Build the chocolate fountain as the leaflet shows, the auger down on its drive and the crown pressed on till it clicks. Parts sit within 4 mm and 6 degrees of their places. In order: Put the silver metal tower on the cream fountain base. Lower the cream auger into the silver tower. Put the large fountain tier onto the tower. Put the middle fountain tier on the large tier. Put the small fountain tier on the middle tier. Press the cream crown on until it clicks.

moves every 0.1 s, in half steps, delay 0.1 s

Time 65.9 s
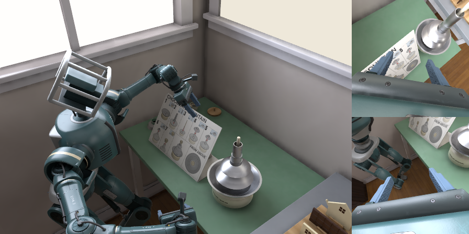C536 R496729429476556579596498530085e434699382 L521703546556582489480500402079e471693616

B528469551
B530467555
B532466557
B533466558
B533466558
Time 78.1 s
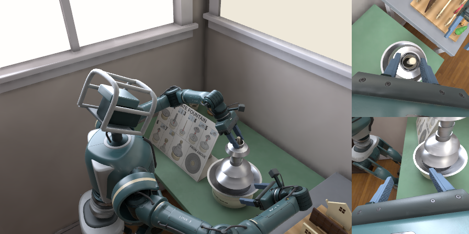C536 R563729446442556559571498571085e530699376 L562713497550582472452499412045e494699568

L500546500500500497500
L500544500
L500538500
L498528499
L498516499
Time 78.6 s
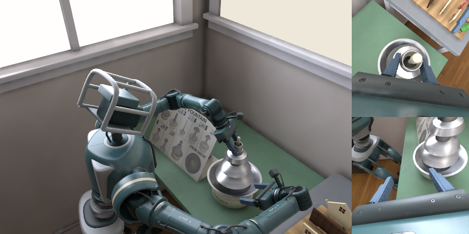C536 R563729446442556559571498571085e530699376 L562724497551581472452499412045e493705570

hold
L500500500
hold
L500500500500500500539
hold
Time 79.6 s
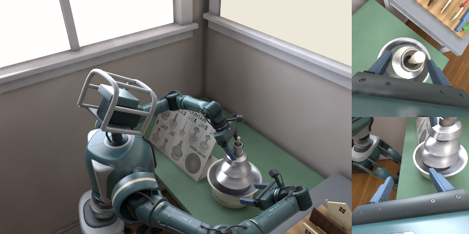C536 R563729446442556559571498571085e530699376 L561725497551581472452499412084e493705570

L500498500
L496496502
L481482511
L464466523
L454454540500498500500
L451450556498494499500
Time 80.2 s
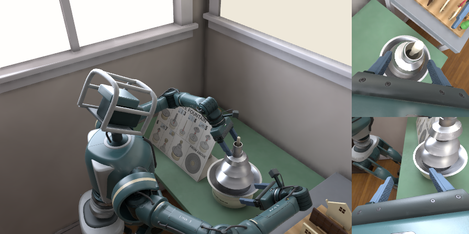C536 R563729446442556559571498571085e530699376 L555718501551581472453499412084e489703575

L457454578498490499500
L463462596498486496500
L471466609498482493500
L473468616498480493500
L474468621498478493500
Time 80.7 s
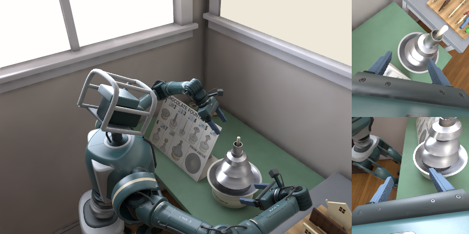C536 R563729446442556559571498571085e530699376 L545708528559578478466499406084e472701591

L474468624498478493500
L474468624498478493500
L476470626498478493500
L476474626499478492500
L474478627501476493500
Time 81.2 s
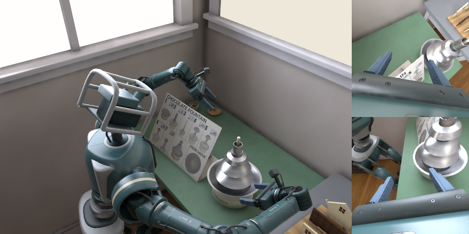C536 R563729446442556559571498571085e530699376 L538699562568573489486499401084e450703602

L474488627501476493500e420504518
L474500627499478492500e415506515
L473516629502478491500
L473530626502478491500
L475542620501478493500
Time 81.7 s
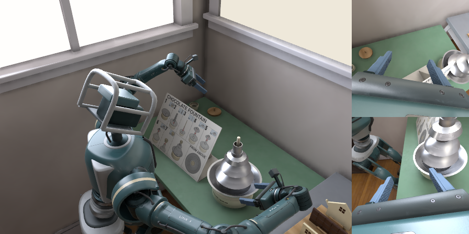C536 R563729446442556559571498571085e530699376 L530701597574567505507500400084e428706605

L476552616501478493500
L477560614501480493500
L475564613502480491500
L475566613503480492500
L475564610502480494500
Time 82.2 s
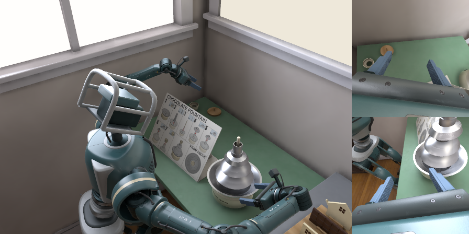C536 R563729446442556559571498571085e530699376 L523717628576562520525500403084e411707603

L475564610502480494500
L476568608502480494500
L478570602502482494500
L483574593502484494500
L488580580502486494500
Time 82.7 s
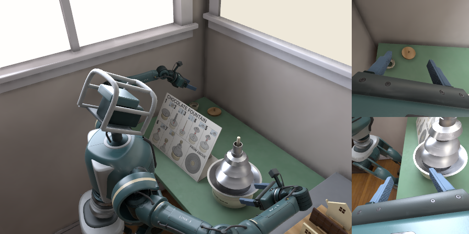C536 R563729446442556559571498571085e530699376 L517736656575557534541500409084e409708603

L494584566504488495500
L498586552502492497500
L502584540501494498500
L505582529501494498500
L507580521
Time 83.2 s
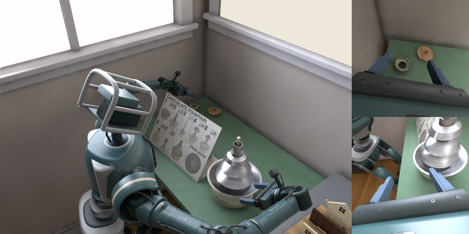C536 R563729446442556559571498571085e530699376 L516759670574554540548500412084e416715604

L507570513e532522502
L507556508
L505530504500498500500
hold
L499500502
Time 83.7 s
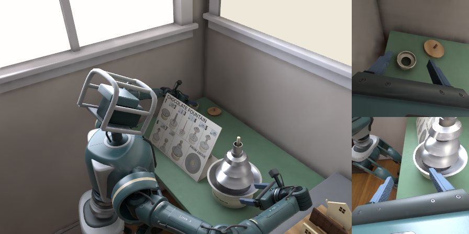C536 R563729446442556559571498571085e530699376 L517771672573554541549500413084e421719604

hold
hold
L511518509
L520536516
L525548517
L522544517
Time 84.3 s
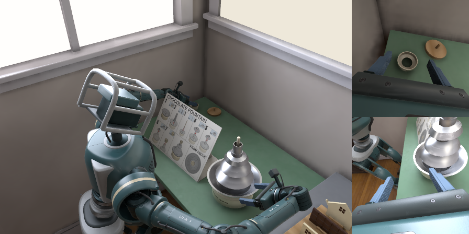C536 R563729446442556559571498571085e530699376 L520776674573555541549500413084e428725603

L520538513
L517530511
L511518506
hold
hold
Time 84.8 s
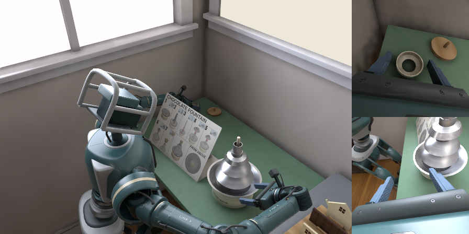C536 R563729446442556559571498571085e530699376 L524784677573555541549500413084e437732600

hold
L500500500500500500460
L500500500500500500460
L500500500500500500460
L500500500500500500460
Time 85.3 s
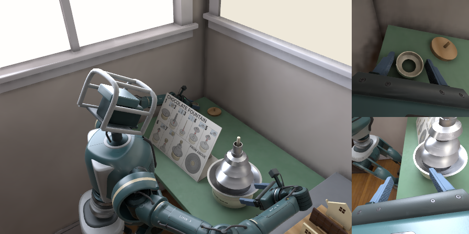C536 R563729446442556559571498571085e530699376 L524784677573555541549500413064e437732601

L500500500500500500460
L500500500500500500490
L500496500500500500490
L500472500500500500490
L500442497
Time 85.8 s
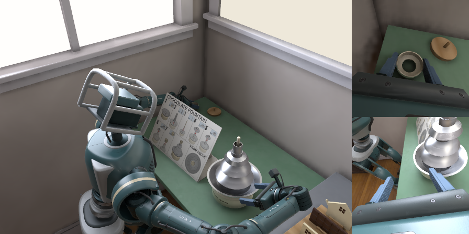C536 R563729446442556559571498571085e530699376 L524782677573555541549500413056e436730601

L501420493500502500500
L501410486
L504406475500504500500
L507406465500504500500
L510406455500506500500
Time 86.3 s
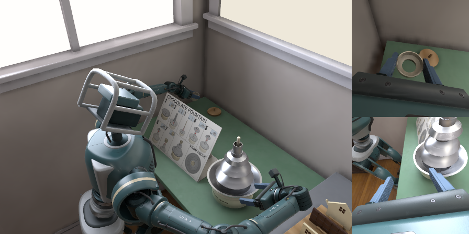C536 R563729446442556559571498571085e530699376 L525758672574554540547500412056e426717604

L512410443498508499500
L516414431498508499500
L519418421500510500500
L521424412500512500500
L521428405500512500500
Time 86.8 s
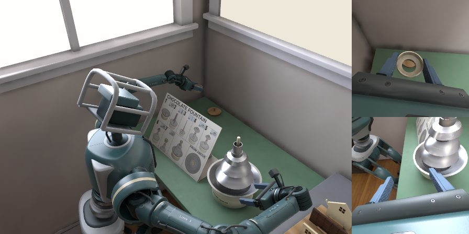C536 R563729446442556559571498571085e530699376 L530735652577554533540500408056e418710604

L521430402500512500500
L521432402499512502500
L522432403499512502500
L522432403500514500500
L521432402500514500500
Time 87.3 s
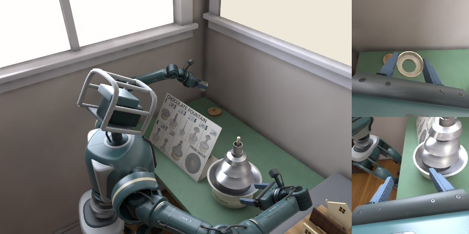C536 R563729446442556559571498571085e530699376 L536716626580555525529500404056e420708605

L521432402500512500500
Re500502500 L522432400500512500500e542484502
L523436399500512500500e546480500
L523442396500512500500
L523450393500514500500
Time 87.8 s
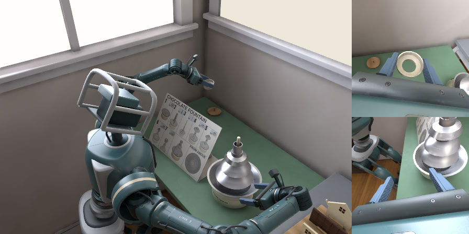C536 R563729446442556559571498571085e530699376 L542698598582555516519500402056e432704605

L523458389498514499500
L525466387498514499500
L524476384500514500500
L524486382500514500500e566476481
L525494380500514500500e566478478
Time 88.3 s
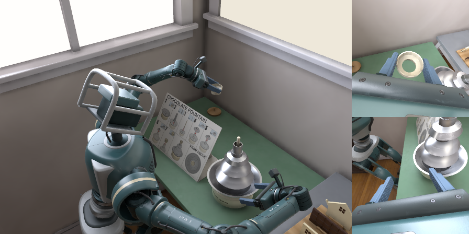C536 R563729446442556559571498571085e530699376 L548690567584554505506500400056e450699601

L526502383500516500500e567482473
L526508383499516502500
L525508380499514502500
L525506380500514500500
L524508382500516500500
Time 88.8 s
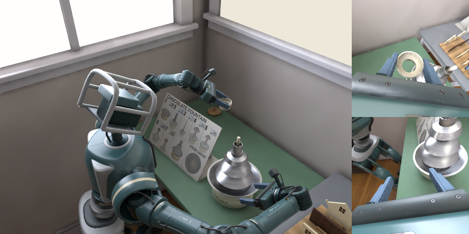C536 R563729446442556559571498571085e530699376 L556691535583555493492500400056e469695592

L524510384500516500500
L522510388498514499500
L521512395498512499500e554486443
L520518404500512500500
L516528418500510500500
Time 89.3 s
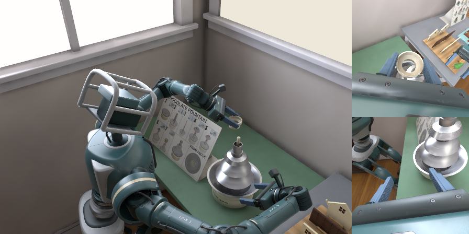C536 R563729446442556559571498571085e530699376 L562695505582555483480500402056e486692577

L512540439500508500500
L507548465
L501546488
L498530499
hold
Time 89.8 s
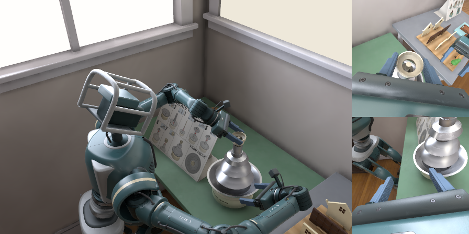C536 R563729446442556559571498571085e530699376 L564705496581555480476500403056e490697573

hold
hold
L500502503
L502506504
L503508502
L502510501
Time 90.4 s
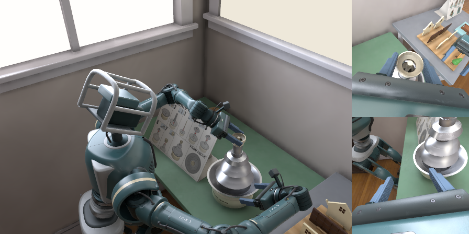C536 R563729446442556559571498571085e530699376 L564707497581555480476500403056e490698573

L500510500
L500510500
L500510500
L500510500
L500506500
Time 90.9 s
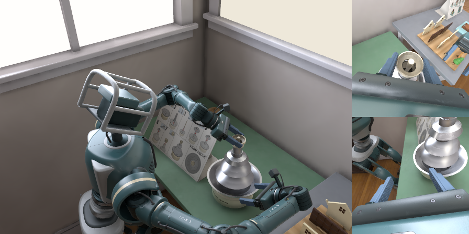C536 R563729446442556559571498571085e530699376 L564709497581555480476500403056e490699574

hold
hold
L500502500
L500506500
L500510500
L500510500
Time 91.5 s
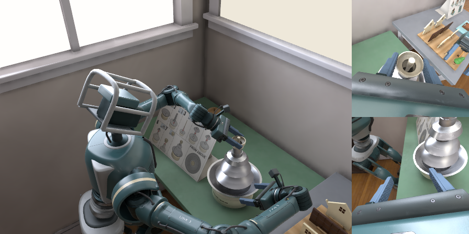C536 R563729446442556559571498571085e530699376 L564711497581555480476500403056e490700574

L500510500
L500512500500500500500
L503516500
L503520500
L503524500
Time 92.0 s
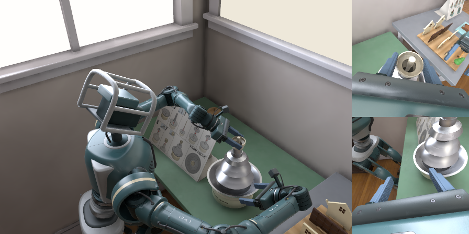C536 R562729446442556559571498571085e530699376 L564711497582553480476500403056e489701574

L503526500
L504530498
L506534499
L506536499
L504502501500500500500
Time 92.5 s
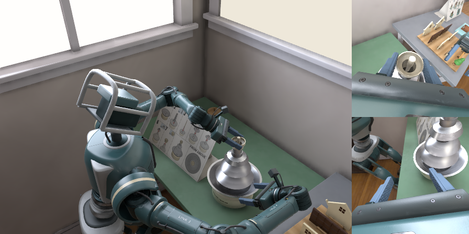C536 R562729446442556559571498571085e530699376 L564711497583552480477500403056e489702574

L503504500501500506500
hold
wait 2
L500504500
hold
L497502500499500504500
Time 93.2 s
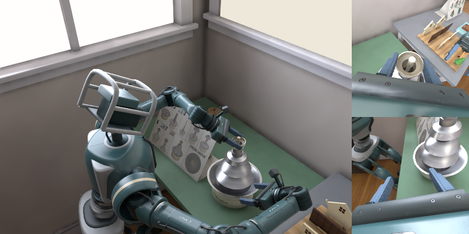C536 R563729446442556559571498571085e530699376 L564711497583553480477500403056e490701574

L498498499
hold
L500496500
hold
hold
L500500500
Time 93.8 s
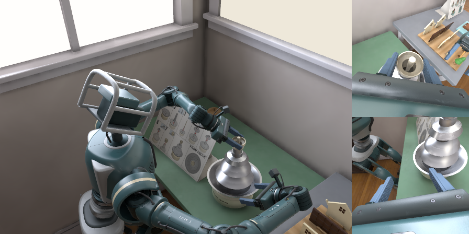C536 R563729446442556559571498571085e530699376 L564711497582554480477500403056e490701574

L500500500500500500500
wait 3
L500498500500500500528
L498498499
L498496499
L497500500499500502500
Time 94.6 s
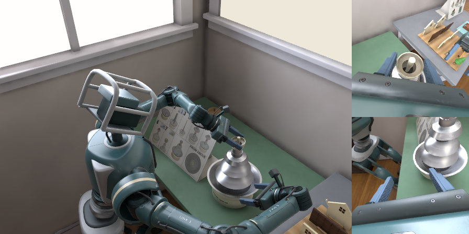C536 R563729446442556559571498571085e530699376 L564711497582554481477500403070e490701574

hold
L500502500
hold
hold
L490496503
L471484508
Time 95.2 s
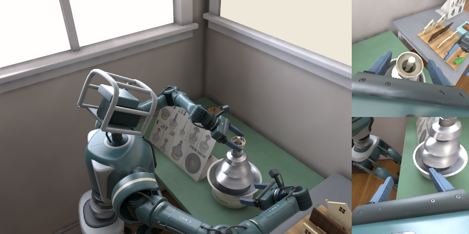C536 R563729446442556559571498571085e530699376 L563710497581555480477499403084e490701574

L452472513
L438466515
L428462517
L421464520
L425468518
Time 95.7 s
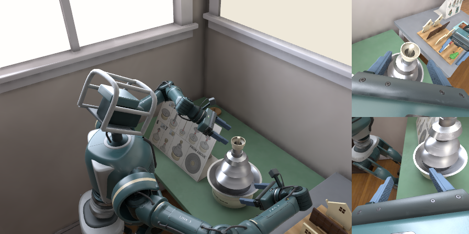C536 R563729446442556559571498571085e530699376 L546701501582554480477499403084e483696581

L441476514
L461484510
L481494505
hold
L501500498
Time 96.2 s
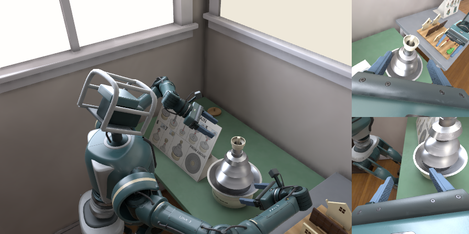C536 R563729446442556559571498571085e530699376 L536698503581555480477499403084e479693584

hold
hold
hold
hold
hold
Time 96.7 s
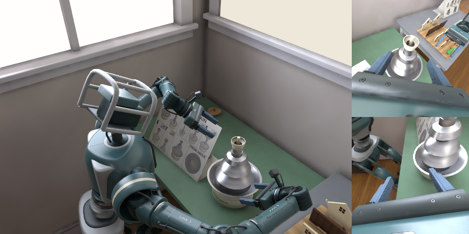C536 R563729446442556559571498571085e530699376 L537698503581555480477499403084e479693584

hold
hold
hold
hold
hold
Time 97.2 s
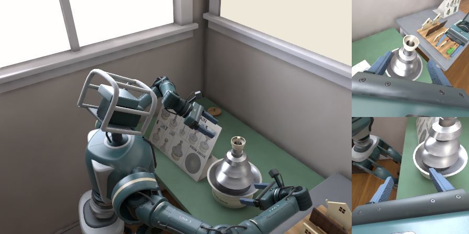C536 R563729446442556559571498571085e530699376 L537698503581555480477499403084e479693584

done
